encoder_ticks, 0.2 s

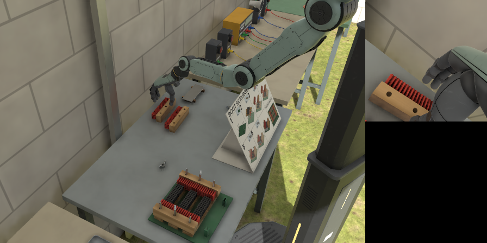R joints -10 31 50 17 -47 -29, 735 178 896, 0 0 -100, 86 52 0, 67, tips 19 13 149, 27 99 150, 5 99 150, -16 100 146. Torso joints 834. Base. Camera -507 935 1942, 63 -45 -63, -57 -82 1
1934,2396,2619,2242,1511,1719,67,19,13,149,27,99,150,5,99,150,-16,100,146,834,0,0,2048

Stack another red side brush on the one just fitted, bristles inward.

1934,2396,2618,2241,1514,1720,67,19,13,149,27,99,150,5,100,150,-16,100,146,834,0,0,2048
